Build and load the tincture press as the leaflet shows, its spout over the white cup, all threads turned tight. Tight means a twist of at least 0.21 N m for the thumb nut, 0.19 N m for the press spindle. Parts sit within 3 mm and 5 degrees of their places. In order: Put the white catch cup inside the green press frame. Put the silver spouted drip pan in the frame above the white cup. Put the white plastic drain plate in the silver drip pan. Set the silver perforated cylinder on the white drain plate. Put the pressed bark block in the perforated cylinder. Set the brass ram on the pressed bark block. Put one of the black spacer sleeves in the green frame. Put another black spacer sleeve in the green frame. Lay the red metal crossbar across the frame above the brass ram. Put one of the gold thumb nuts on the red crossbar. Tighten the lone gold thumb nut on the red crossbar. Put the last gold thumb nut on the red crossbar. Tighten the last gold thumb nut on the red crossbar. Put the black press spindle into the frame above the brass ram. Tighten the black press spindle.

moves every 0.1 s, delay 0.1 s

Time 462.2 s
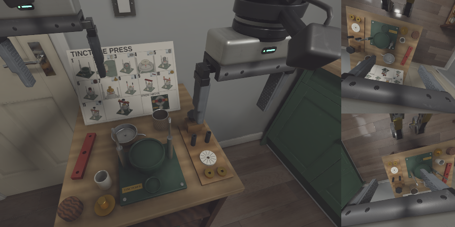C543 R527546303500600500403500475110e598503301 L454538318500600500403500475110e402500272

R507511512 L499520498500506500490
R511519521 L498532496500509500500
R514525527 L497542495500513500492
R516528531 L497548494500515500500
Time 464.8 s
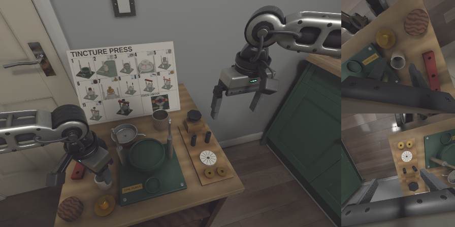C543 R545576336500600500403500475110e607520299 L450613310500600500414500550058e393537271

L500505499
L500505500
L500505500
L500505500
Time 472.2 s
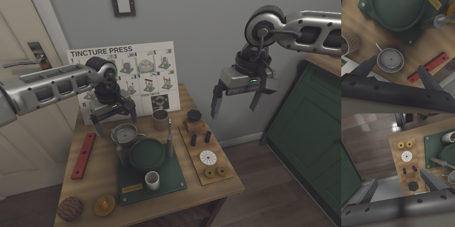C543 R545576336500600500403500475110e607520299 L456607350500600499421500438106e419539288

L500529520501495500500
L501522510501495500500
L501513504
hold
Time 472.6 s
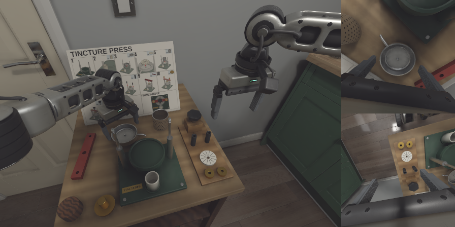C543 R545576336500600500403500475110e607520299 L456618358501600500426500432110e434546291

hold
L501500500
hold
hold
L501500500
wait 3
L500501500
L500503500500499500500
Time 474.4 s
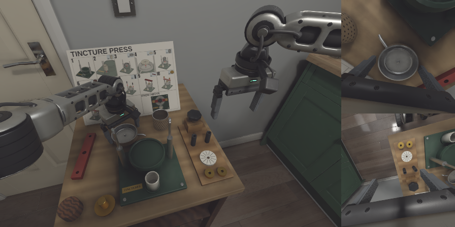C543 R545576336500600500403500475110e607520299 L456623358500600500427500431110e437549291

L500505500
hold
hold
L500500500500499500481
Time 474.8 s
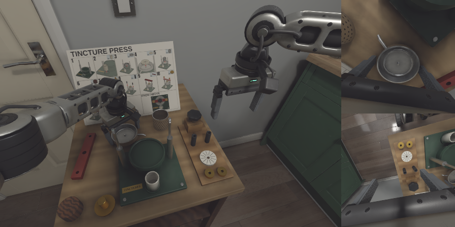C543 R545576336500600500403500475110e607520299 L456625358500600500427500431110e438550291

hold
hold
hold
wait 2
L500490500
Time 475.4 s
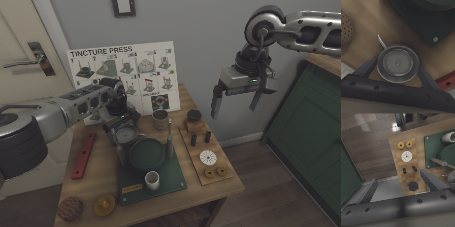C543 R545576336500600500403500475110e607520299 L456625358500600500428500431100e439550291

L500479500500502500500
L499469501500510500500
L500464500500519500500
L503464498500528500500
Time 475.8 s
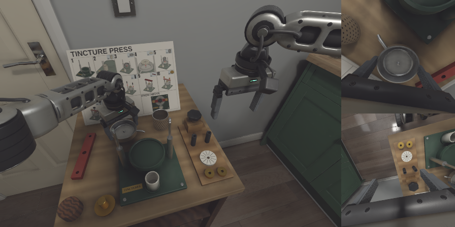C543 R545576336500600500403500475110e607520299 L456617358500600500424500435100e434546291

L506468495500533500500
L513472489500535500500
L520474483499536500500
L527477478499536500500
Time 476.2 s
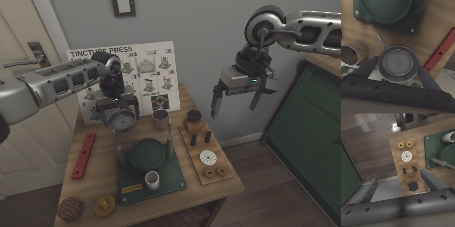C543 R545576336500600500403500475110e607520299 L459603355500600501403500477100e427538291

L531480475500536500500
L530486474500536500500
L527492474499533500500
L523501474499521499500
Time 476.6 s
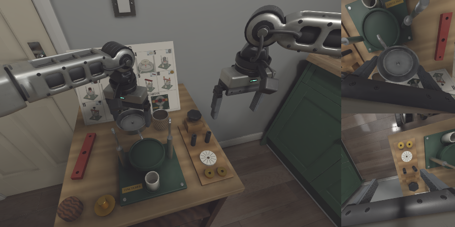C543 R545576336500600500403500475110e607520299 L472594345500600501405500532100e424534291

L518509474500509499500
L514516475
L511519476
L508517480
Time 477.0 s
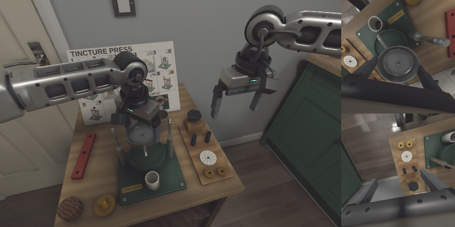C543 R545576336500600500403500475110e607520299 L480598334500600500414500551100e423535290

L506513485
L503507492
hold
hold
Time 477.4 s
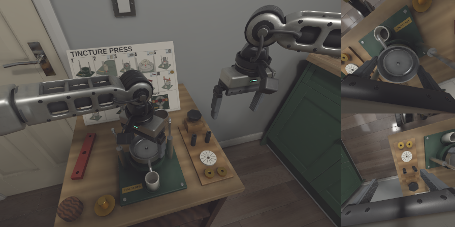C543 R545576336500600500403500475110e607520299 L483603327500600500414500550100e422538289

L500504501499499500500
L500508501
L500509500500499500500
L500507500
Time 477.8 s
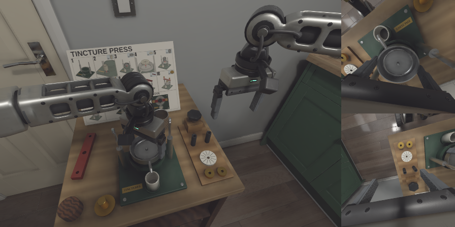C543 R545576336500600500403500475110e607520299 L483605327500600499413501550100e422539289

L499505500
L500504500
L500503500
L500501500
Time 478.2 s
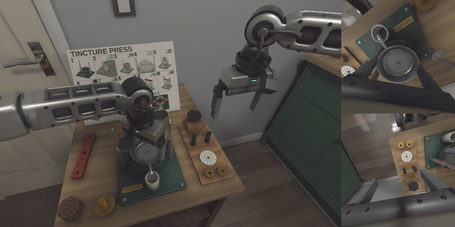C543 R545576336500600500403500475110e607520299 L482608327501600500413501549100e422541289

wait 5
L499500500
hold
hold
hold
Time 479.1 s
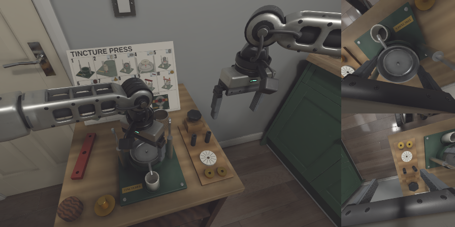C543 R545576336500600500403500475110e607520299 L482608327500600500413501549100e422541289

L500500500500500500510
L500500500500500500508
hold
hold
hold
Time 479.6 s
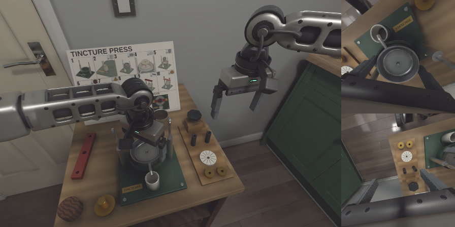C543 R545576336500600500403500475110e607520299 L482608327500600500413500549108e422541289

hold
R497507499500500500497 L500490500
R495516498 L498479500
R492527496500500500493 L487471499
R489535495500500500485 L475468498
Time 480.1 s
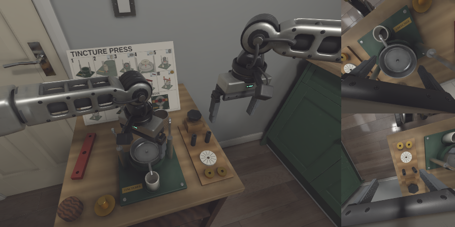C543 R544580335500600500403500475100e606521299 L481602327500600500413500549108e421539289

R486541494 L463471491
R486543493500500500493e490511510 L456477484
R486544493e488512511 L453482480e458485475
R488544494501499500492e487514510 L453483479
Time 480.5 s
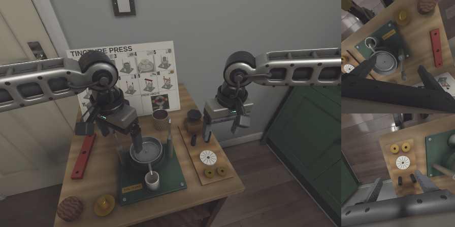C543 R538598332500600500403500475085e603526303 L465590322501600500413501549108e407531283

R490542495 L453484479
R492538496500500500496 L453485478
R495528498 L452484479
R498518499 L453484479
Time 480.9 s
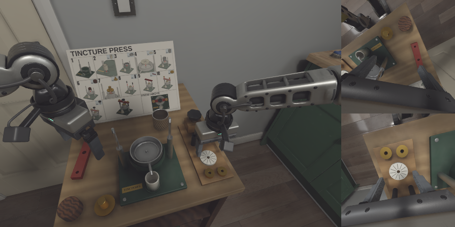C543 R534616330501600500403501475073e597533308 L444583313501600500413501549108e390527269

R500509500 L455484479500500501500
L459486481
L469490486
L480493491
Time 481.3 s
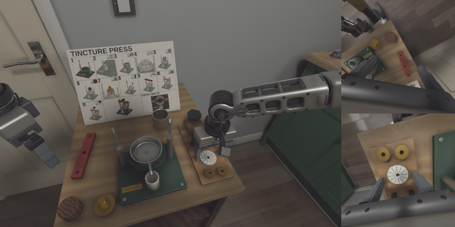C543 R533619330500600500403500475073e596535309 L425577305500600501413500549108e379525252

L490496496
hold
hold
hold
R500501500
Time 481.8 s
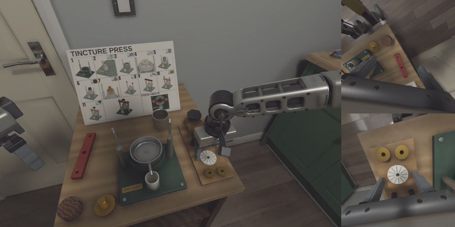C543 R533619330500600500403500475073e596535309 L421575303500600500413500549108e377525246

R501503500
R501506499
R500506499
R500506499
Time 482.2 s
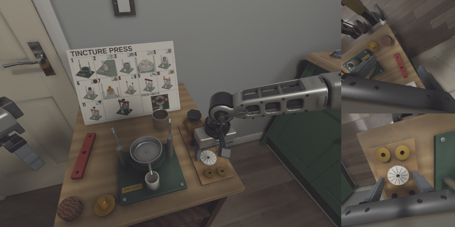C543 R534621330500600500403500475073e596536309 L421575303500600500413500549108e377525247

R500506500
R500504501
hold
R500500500
